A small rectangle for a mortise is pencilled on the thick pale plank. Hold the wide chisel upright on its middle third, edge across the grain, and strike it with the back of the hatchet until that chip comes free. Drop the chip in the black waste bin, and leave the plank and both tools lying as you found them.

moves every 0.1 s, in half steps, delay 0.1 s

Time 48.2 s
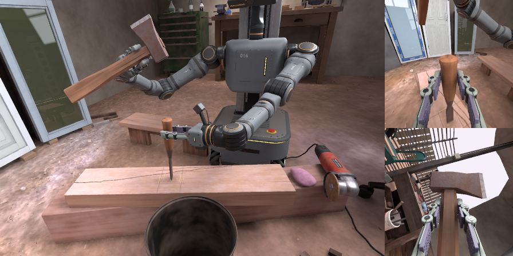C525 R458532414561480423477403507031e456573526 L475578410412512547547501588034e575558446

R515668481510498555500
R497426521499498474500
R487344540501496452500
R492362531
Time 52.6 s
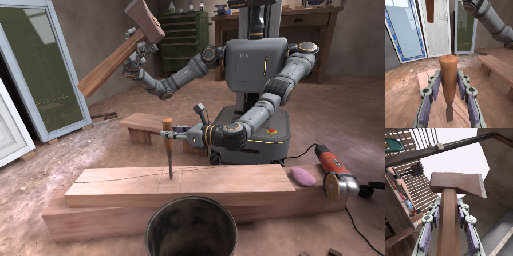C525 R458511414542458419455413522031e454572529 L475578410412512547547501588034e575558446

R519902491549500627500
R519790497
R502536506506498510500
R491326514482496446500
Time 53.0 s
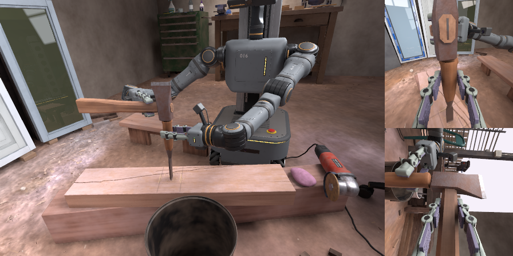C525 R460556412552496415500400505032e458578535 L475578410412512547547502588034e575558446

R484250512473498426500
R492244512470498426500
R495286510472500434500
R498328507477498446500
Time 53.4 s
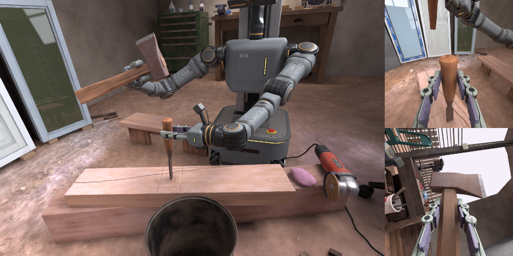C525 R457519414545464418461410518031e454572531 L475578410412512547547501588034e575558446

R501366504480498459500
R504480502497500497500
R507648499518500551500
R512806495538502599500
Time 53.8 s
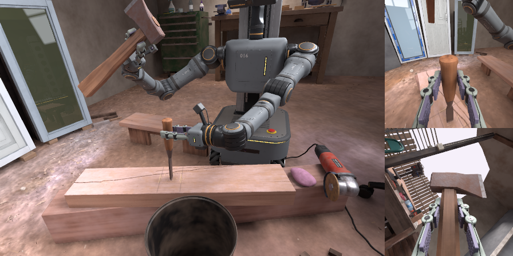C525 R458511414542458419455413521031e454572529 L475578410412512547547501588034e575558446

R520902493549500627500
R519790497
R504536507506498510500
R491326514481496448500
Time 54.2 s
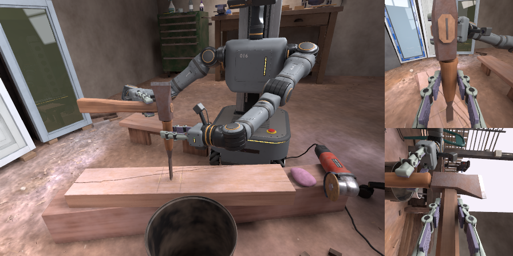C525 R460556412552496415500400504032e458577535 L475578410412512547547502588034e575558446

R484250512473498426500
R492244512470498426500
R495286510472500434500
R498328507477500446500
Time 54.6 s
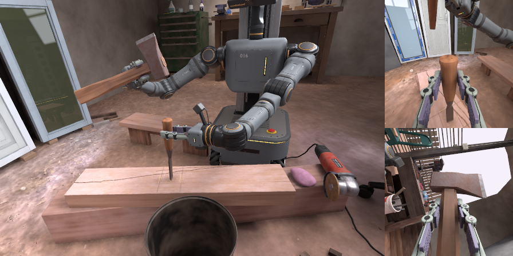C525 R457519414545464418461410518031e454572531 L475578410412512547547501588034e575558446

R501366504482500458500
R504480502497500497500
R507650499518500551500
R513808494537500600500
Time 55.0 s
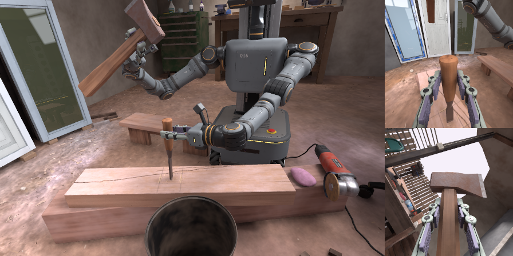C525 R458511414542458419455413521031e454572529 L475578410412512547547501588034e575558446

R519902491549500627500
R519790497
R504536507506498510500
R492364515487496458500
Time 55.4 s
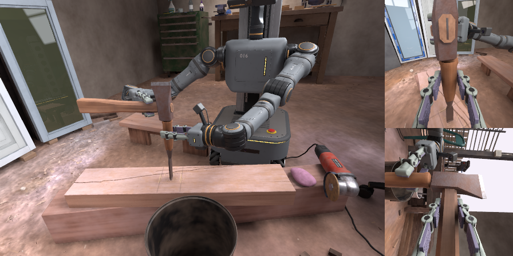C525 R460556412552496415500400505032e458578535 L475578410412512547547502588034e575558446

R488354510486498459500
R497402508490498474500
hold
hold
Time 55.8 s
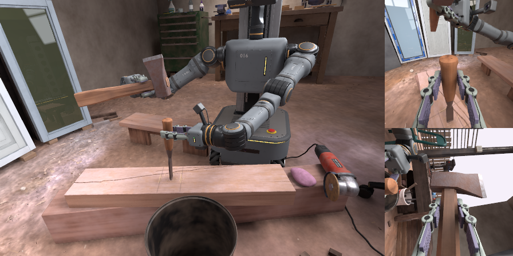C525 R458538414551482416482402510031e455573534 L475578410412512547547501588033e575558446

R501490502
R501494502500500500500
R493506498509502495500
R485522495519502489500
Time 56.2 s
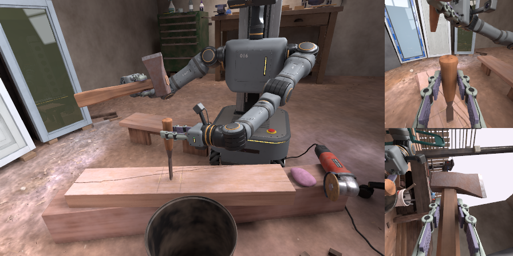C525 R458538414551482416481402509031e455573534 L475578410412512547547501588033e575558446

R472540492531504481500
R467554492536504477500
R464560492540506476500
R464562492541508475500
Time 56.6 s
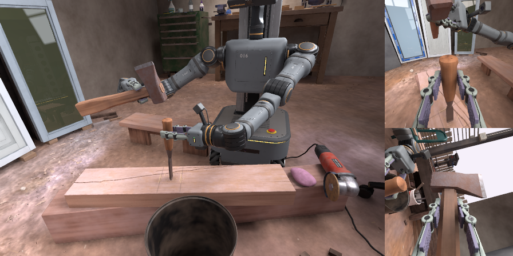C525 R453547412547492412469405492031e455573534 L475578410412512547547501588033e575558446

R464560492541510475500
R465560493540510473500
R466558495539512474500
R468558496539512474500
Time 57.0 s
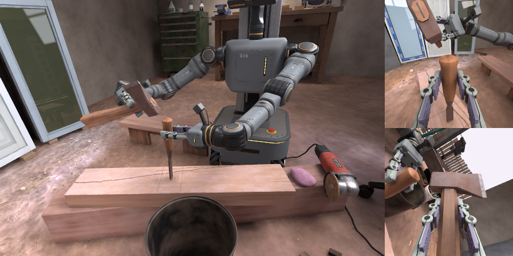C525 R447558410542507410454415473031e455574534 L475578409412512547547501588033e575558446

R472556498540514476500
R475556498540514476500
R476556500540516476500
R477556501537516476500
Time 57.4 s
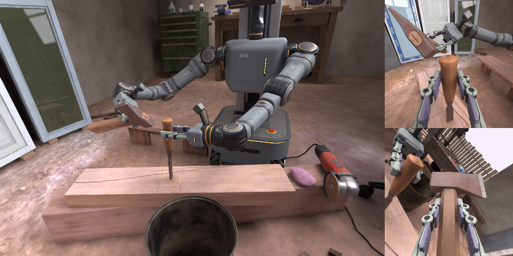C525 R442568410537522410440431459031e456575532 L475578409412512547547501588033e575558446

R479558503538518477500
R481558506538518477500
R482558507538520477500
R484558509537520478500
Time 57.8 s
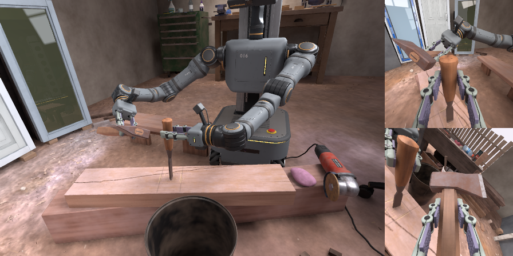C525 R438579410531538413428450453031e457576530 L475578409412512547547501588033e575558446

R484560512537522478500
R485564513535522480500
R486568515535526480500
R486570517534526481500
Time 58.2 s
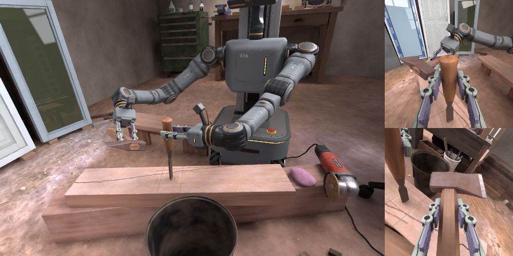C525 R436591412525552419416469455031e459578528 L475578410412512547547501588033e575558446

R487574519534528481500
R487578519531530481500
R486586520528534481500
R487588522525534483500
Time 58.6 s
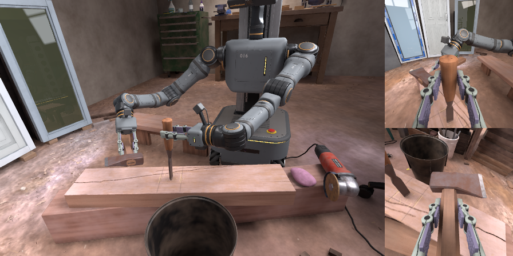C525 R433604414518565426407487466031e462582527 L475578410412512547547501588033e575558446

R490578519518528487500
R493562514513520491500
R495548510
R497538505
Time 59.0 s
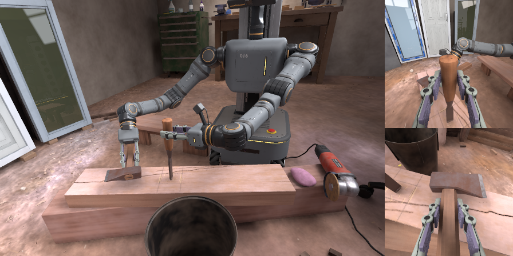C525 R432617417513571430402496479031e464585527 L475578410412512547547501588033e575558446

R500532503500502500500
R500526503
R501514502
hold
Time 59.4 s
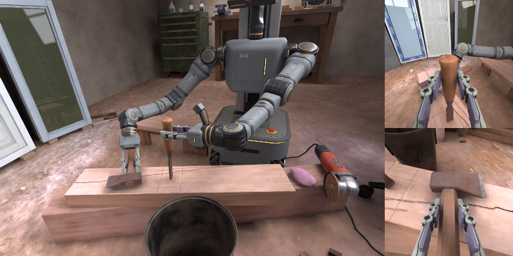C525 R432623417512571430402497479031e466587526 L475578410412512547547501588033e575558446

hold
hold
R501498502500500500510
R501498502500500500504
hold
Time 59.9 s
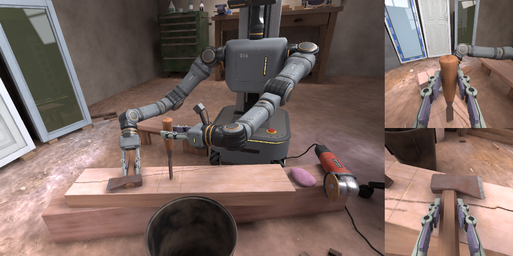C525 R432623417512571430402497479041e466587526 L475578410412512547547502588033e575558446

hold
R501500502501500502510
hold
hold
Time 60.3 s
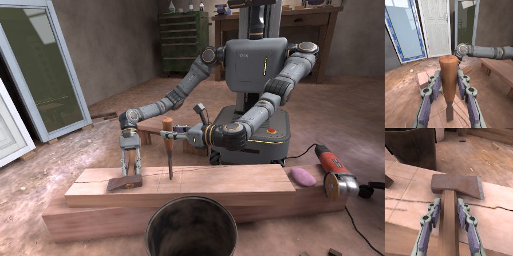C525 R432623417512571430402496479036e466587526 L475578410412512547547502588033e575558446

hold
hold
hold
R501496502506500500500
R501496502515500502500
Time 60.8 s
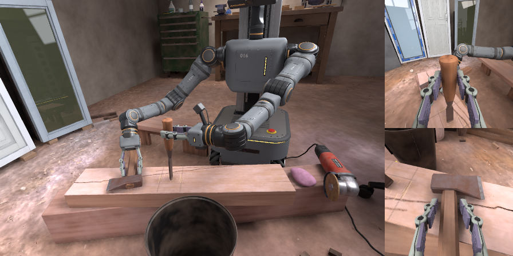C525 R432623417512571431402496479048e466587526 L475578410412512547547502588033e575558446

R500494503525500505500
R500492503535500507500
R500490503541500507500
R500490503545500509500
